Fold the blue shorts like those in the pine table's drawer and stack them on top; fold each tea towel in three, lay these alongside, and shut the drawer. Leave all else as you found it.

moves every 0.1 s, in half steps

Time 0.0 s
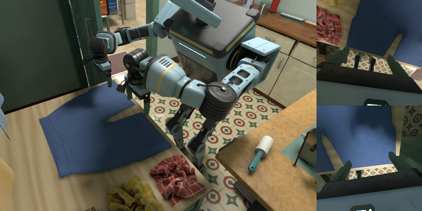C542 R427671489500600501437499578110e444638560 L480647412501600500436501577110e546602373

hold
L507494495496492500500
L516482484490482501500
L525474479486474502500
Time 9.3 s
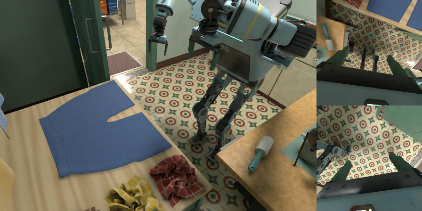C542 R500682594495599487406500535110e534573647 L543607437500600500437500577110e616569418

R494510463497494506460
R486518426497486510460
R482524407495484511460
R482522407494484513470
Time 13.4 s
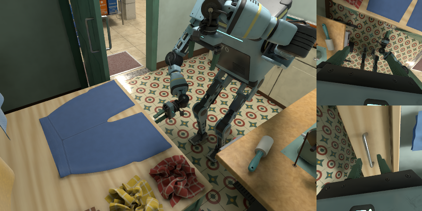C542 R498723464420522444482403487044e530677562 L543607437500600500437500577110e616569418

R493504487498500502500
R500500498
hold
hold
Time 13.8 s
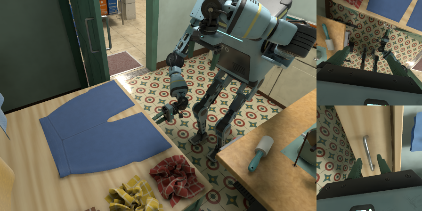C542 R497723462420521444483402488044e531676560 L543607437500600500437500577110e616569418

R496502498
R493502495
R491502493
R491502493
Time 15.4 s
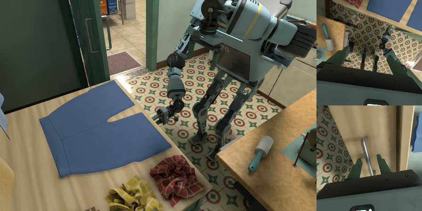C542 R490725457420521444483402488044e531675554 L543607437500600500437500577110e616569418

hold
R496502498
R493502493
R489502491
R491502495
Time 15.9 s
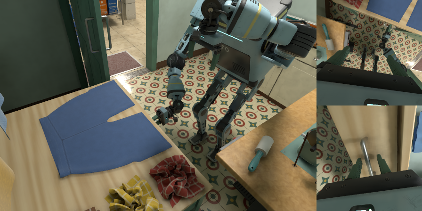C542 R489725456420521444482402488044e532674553 L543607437500600500437500577110e616569418

R494500497
R498500500
hold
R500502500500500500460
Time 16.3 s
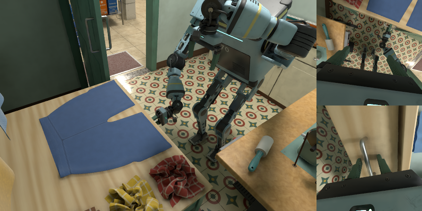C542 R488725456420521444483402488044e531674552 L543607437500600500437500577110e616569418

R500500500500500502460
R500500500500500500460
R500500500500500500473
hold
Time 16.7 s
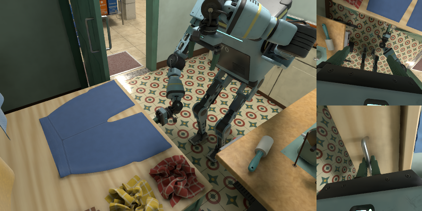C542 R488726456420521444483402488012e532674552 L543607437500600500437500577110e616569418

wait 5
R502496500
R507496505
R513496508
R517496512
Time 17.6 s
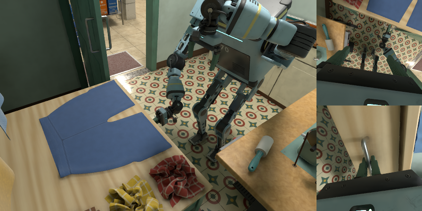C542 R488726456420521444483402488012e532674553 L543607437500600500437500577110e616569418

R522496515
R522496515
R526496517
R534496522
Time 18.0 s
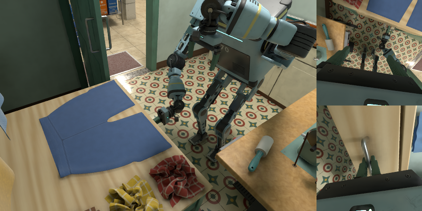C542 R491726458420521444483402488012e532675555 L543607437500600500437500577110e616569418

R539496527
R541496529
R541496529
R541496529
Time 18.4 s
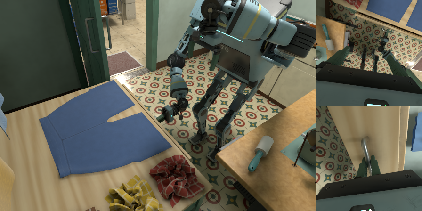C542 R498726463420521444483402488012e533678561 L543607437500600500437500577110e616569418

R541496529
R541496529
R541496529
R541496529
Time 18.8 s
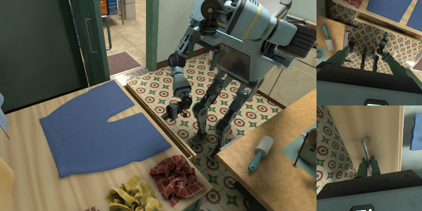C542 R504726467420521444483402488012e534680565 L543607437500600500437500577110e616569418

R541496529
R541496529
R541496529
R541496529
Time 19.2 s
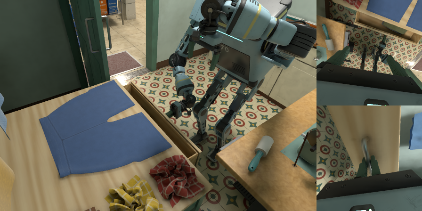C542 R511726471420521444483402488012e536681570 L543607437500600500437500577110e616569418

R541496529
R541496529
R541496529
R543496531
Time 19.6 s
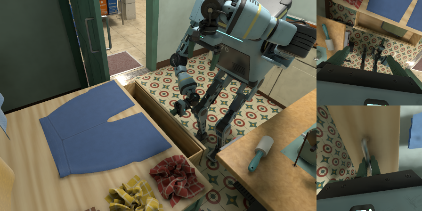C542 R518726477420521444483402488012e539683574 L543607437500600500437500577110e616569418

R543496531
R543496531
R541496529
R541496531
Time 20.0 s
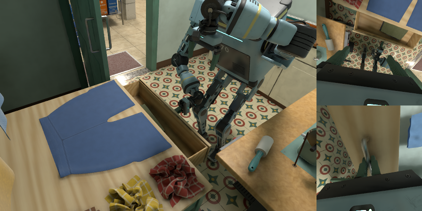C542 R525726481420521444483402488012e542684577 L543607437500600500437500577110e616569418

R541496531
R541496531
R533496526
R522496517
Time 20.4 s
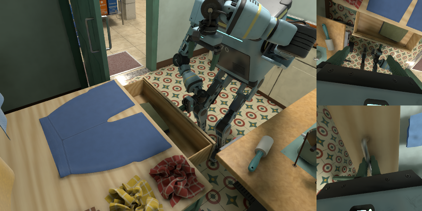C542 R531726485420521444483402488012e544685581 L543607437500600500437500577110e616569418

hold
hold
hold
R513496512
R517496514
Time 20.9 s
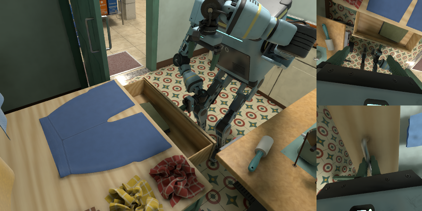C542 R532726486420521444483402488012e545686581 L543607437500600500437500577110e616569418

R518496514
R518496514
R518496514
R518496516
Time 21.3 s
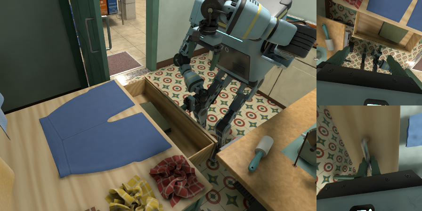C542 R534726488420521444483402488012e545686582 L543607437500600500437500577110e616569418

R518496516
R520496516
R518496516
R518496514
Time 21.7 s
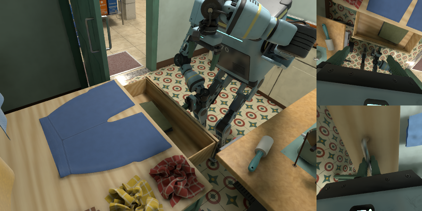C542 R536726489420521444483402488012e547686583 L543607437500600500437500577110e616569418

R518496514
R520496516
R520496516
R518496516
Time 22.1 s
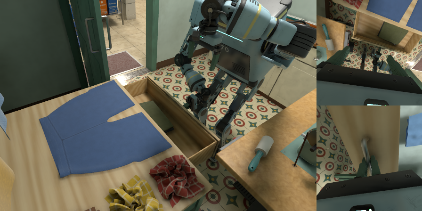C542 R538726490420521444483402488012e548686584 L543607437500600500437500577110e616569418

R518496514
R518496516
R520496516
R520496516
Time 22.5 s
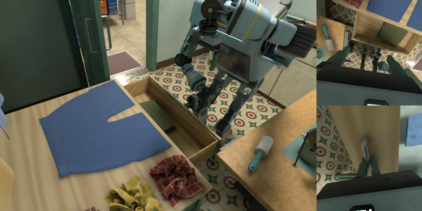C542 R540726492420521444483402488012e549687585 L543607437500600500437500577110e616569418

R518496514498502502500
R518496514
R520496516
R520498516
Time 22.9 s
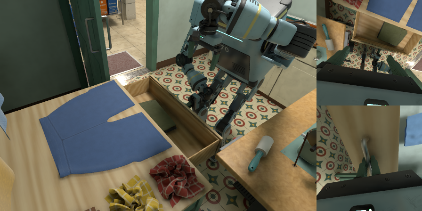C542 R543726493419520444484402488012e550687585 L543607437500600500437500577110e616569418

R520498514
R518498514
R520498514
R520498516
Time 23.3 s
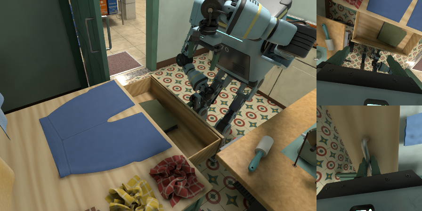C542 R544726495419520444484402489012e551687586 L543607437500600500437500577110e616569418

R520498516
R520498514
R520498514
R520498516
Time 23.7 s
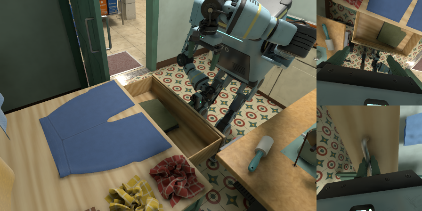C542 R546726496419520444484402489012e552687587 L543607437500600500437500577110e616569418

R520498516
R520498516
R520498514
R520498514
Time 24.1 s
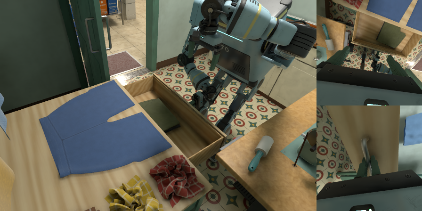C542 R549726498419520444484402489012e553688588 L543607437500600500437500577110e616569418

R520498514
R520498516
R520498516
R520498516
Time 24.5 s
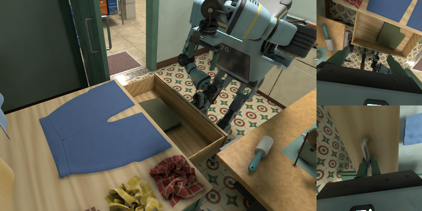C542 R551726499419519444484402489012e554688589 L543607437500600500437500577110e616569418

R520498514
R520498514
R520498514
R520498514
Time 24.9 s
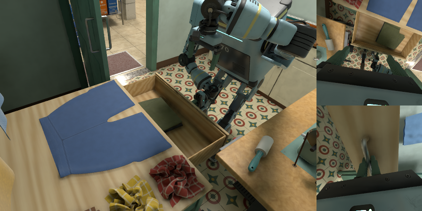C542 R553726500419519444484402489012e555688590 L543607437500600500437500577110e616569418

R520498516
R520498516
R520498516
R520498516
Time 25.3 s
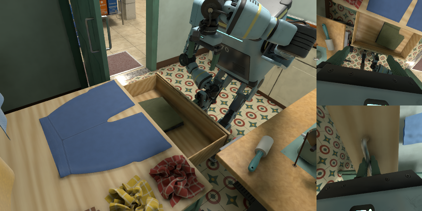C542 R555726502419519444484402489012e556688590 L543607437500600500437500577110e616569418

R520498516
R520498514
R520498514
R520498516
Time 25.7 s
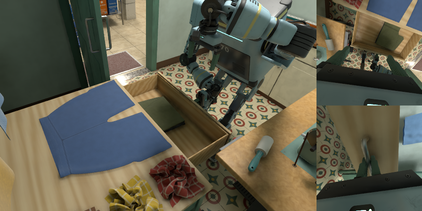C542 R557726503419519444484402489012e558688591 L543607437500600500437500577110e616569418

R522498517
R520498514
R517498512
hold
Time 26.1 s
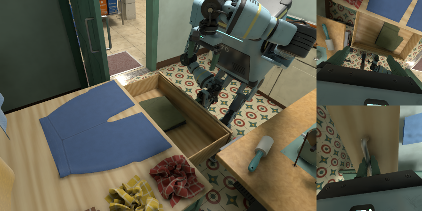C542 R558726504419519444484402489012e559688592 L543607437500600500437500577110e616569418

hold
L495528522
L487558541500502500500
L484572549
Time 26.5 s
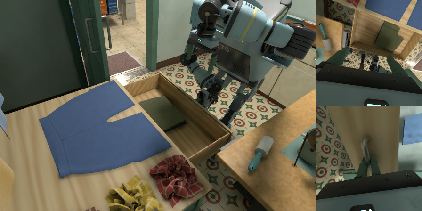C542 R559726504419519444484402489012e559688592 L542613441500600500437500578110e614572418

L484568549500502500500
L486568549e475522505
L486568549500502500500e473520509
L484568549e471522511
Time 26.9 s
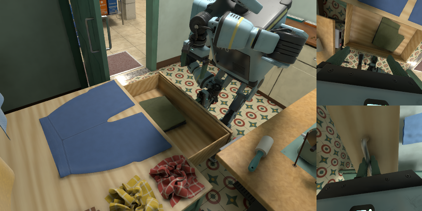C542 R559726504419519444484402489012e559688592 L538628451501600500438501579110e608577419

L485570547500502502500e469528510
L485568547502504502500e471528511
L484570549
L484568549500502500500
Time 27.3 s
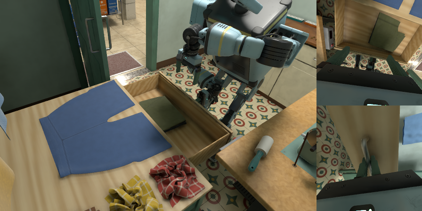C542 R559726504419519444484402489012e559688592 L535643461500600500440500580110e601583421

R511498509500500498500 L484568549
L485568547500502500500
L485568547
R509498507 L487568547500502502500e467532526
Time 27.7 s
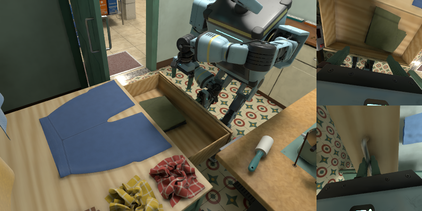C542 R559726505419520444484402489012e559688592 L531658471501600500441500580110e593591426

L487568547500502502500e466530530
L484568549500502500500e466534534
L484568549500502500500
L485568547
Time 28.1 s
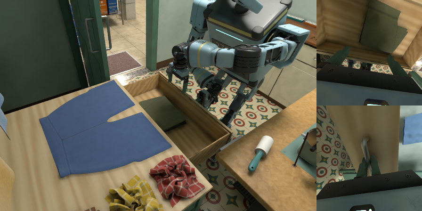C542 R559726505419520444484402489012e559688592 L528673481500600500442500581110e585598434

L485570547500502502500
L485568547500504502500
L487564545
L491540529
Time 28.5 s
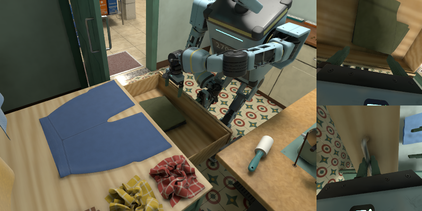C542 R559726505419520444484402489012e559688592 L525686489500600500443500582110e579608442

Le493502511
hold
hold
hold
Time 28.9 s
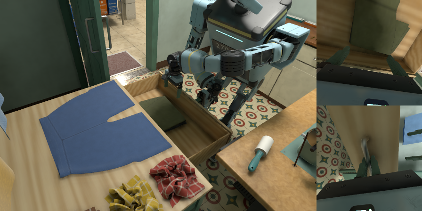C542 R559726505419520444484402488012e559689592 L524689492500600500444500583110e578609444

hold
R500498502 L501496488500500502460
R485498490 L500492462498498504460
R468498478 L497488439495498506460
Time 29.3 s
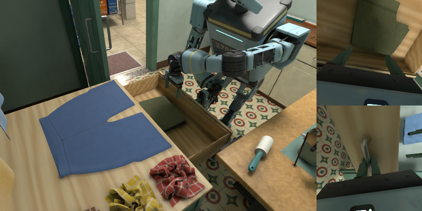C542 R559726505419520444484402488012e559688592 L524689490499600499443500582097e580608441

R451498468 L496488433495498506460
R448498466 L496488433495498506468
R450498466 L495486435495498507500
R451498468 L497486435495500507500
